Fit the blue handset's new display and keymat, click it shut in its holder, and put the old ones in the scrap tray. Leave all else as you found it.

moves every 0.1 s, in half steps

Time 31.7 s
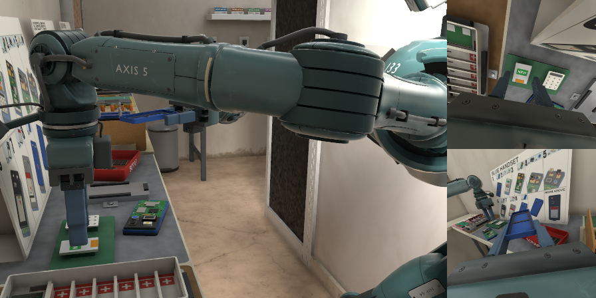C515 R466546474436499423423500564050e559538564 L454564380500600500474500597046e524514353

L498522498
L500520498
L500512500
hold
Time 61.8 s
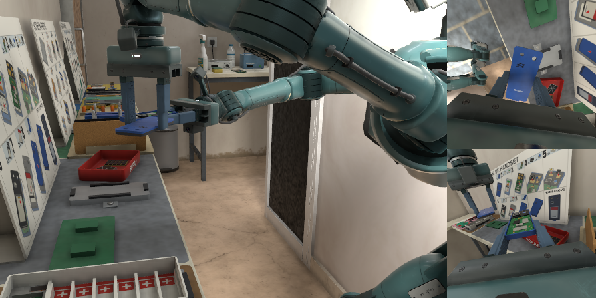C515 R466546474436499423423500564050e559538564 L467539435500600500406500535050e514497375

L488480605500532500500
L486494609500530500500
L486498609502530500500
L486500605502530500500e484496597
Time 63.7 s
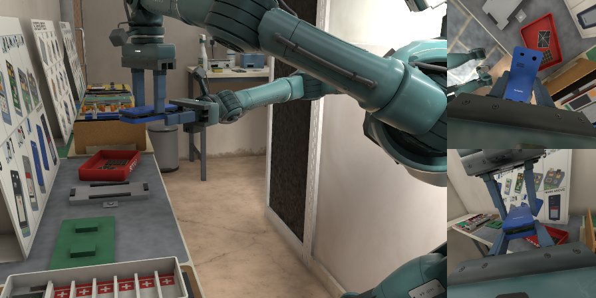C515 R466546474436499423423500564050e559538564 L462541473499600500424500565050e506497412

L500506500
hold
hold
hold
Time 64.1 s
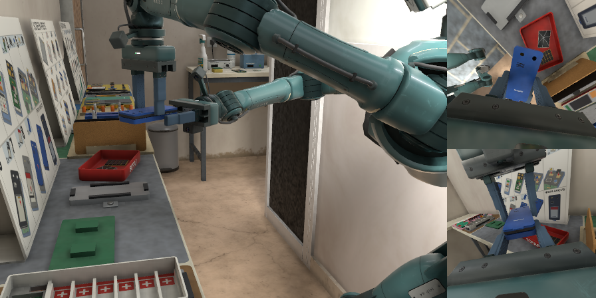C515 R466546474436499423423500564050e559538564 L462542473500600500424500565050e505497412

L500502500500500500510
L500502500500500500508
hold
hold
L500502500
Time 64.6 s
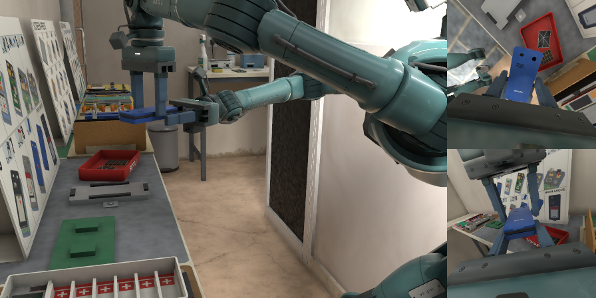C515 R466546474436499423423500564050e559538564 L462542473500600500424500565058e505497412

L500508500
L500510500
hold
hold
L500500500500500500479
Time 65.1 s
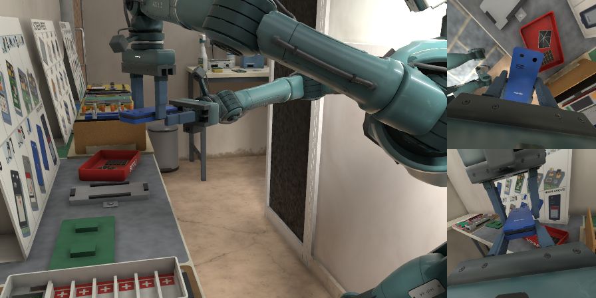C515 R466546474436499423423500564050e559538564 L462543473500600500424500565058e505498412

hold
hold
hold
hold
hold
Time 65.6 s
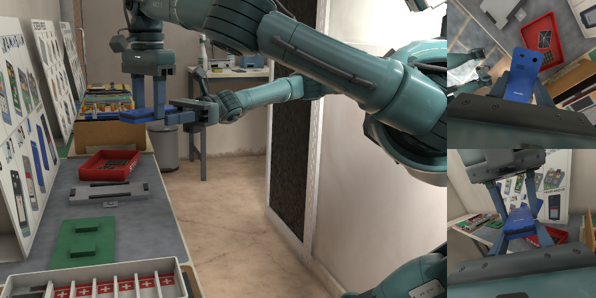C515 R466546474436499423423500564050e559538564 L462543473500600500424500565050e505498412

R500500500500500500513
hold
hold
hold
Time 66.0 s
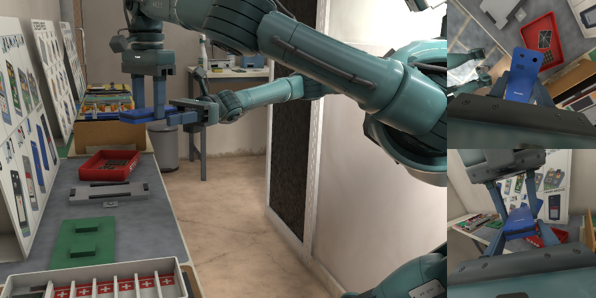C515 R466546474436499423423500564063e559538564 L462543473500600500424500565050e505498412

R505500505500500500540
R512500514500500500540
R525500531500500500539
R537500547
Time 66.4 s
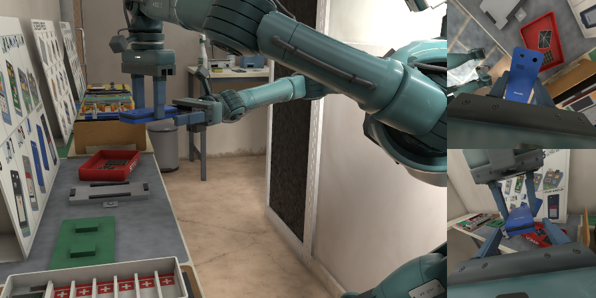C515 R469546477436499423423500564089e562538567 L462543473500600500424500565050e505498412

R542502548
R532500536
R517502520
R507500509
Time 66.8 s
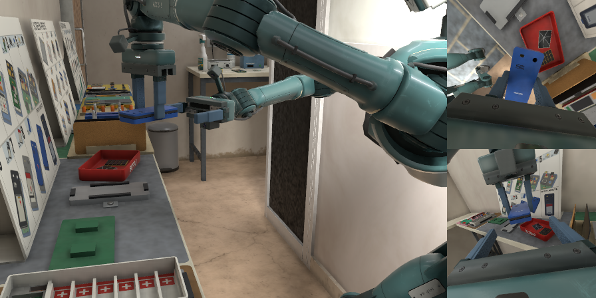C515 R475546485436499423423500564110e569537574 L462543473500600500424500565050e505498412

hold
hold
hold
L496496488500504500500
L492494471500510500500
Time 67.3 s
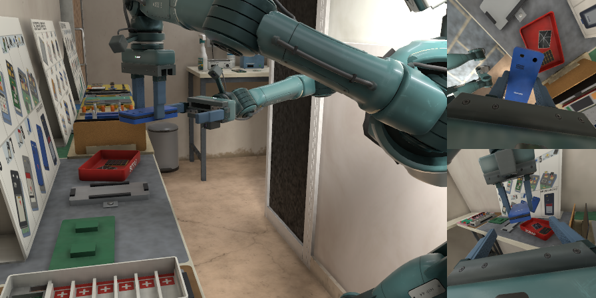C515 R476546486436499423423500564110e569537574 L462543472500600500425500566050e505498411

L483496442500522500500
L476502419500532500500e501502439
L472518407500536498500e502510431
L474534409500536498500e500520433
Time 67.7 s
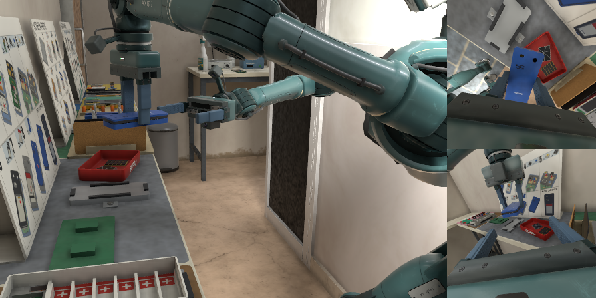C515 R476546485436499423423500564110e569537574 L458544457499600500440499580050e505499399

L475554417498538498500
L476566423498538500500
L477570427500538500500
L480568432500534500500
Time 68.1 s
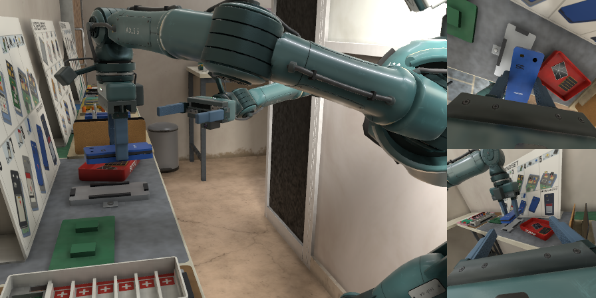C515 R476546486436499423423500564110e569537574 L452557440500600500464500593050e505506387

L487554453500524500500
L494538477500512500500
L499520492
L500508498500502500500
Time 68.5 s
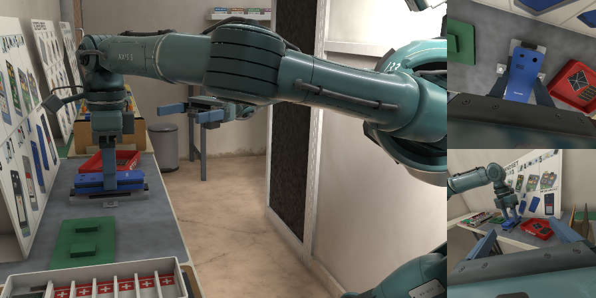C515 R476546486436499423423500564110e569537574 L451566434500600500475500597050e505511382

L500500500
hold
hold
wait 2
L500504500
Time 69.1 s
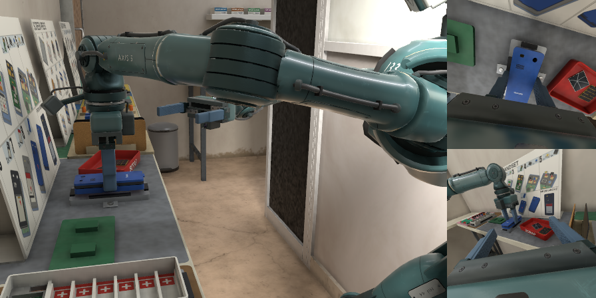C515 R476546485436499423423500564110e569537574 L451566434500600500475500597050e505511382

L500506500
L500508498
L500506498
hold
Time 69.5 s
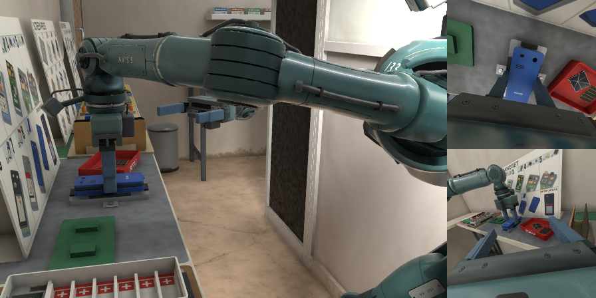C515 R476546485436499423423500564110e569537574 L451567434499600501475499597050e505512382

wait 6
L500502500
L500500500e499492506
L500496500
L500492498
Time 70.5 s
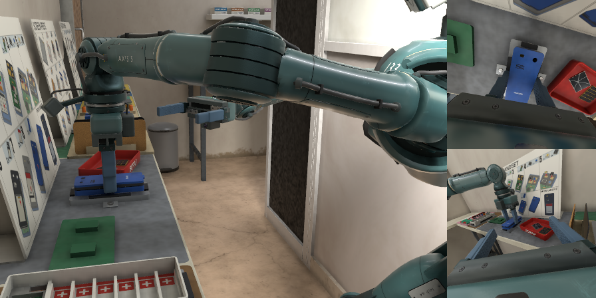C515 R476546486436499423423500564110e569537574 L451567434500600500475500597050e506511382

hold
hold
hold
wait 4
L500504500
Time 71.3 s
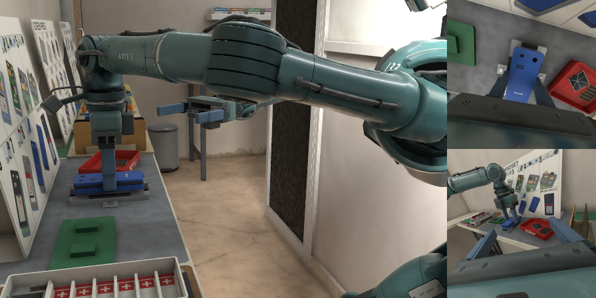C515 R476546485436499423423500564110e569537574 L451566434500600500475500597050e506510382

L500508500
L500510500
L500508500
hold
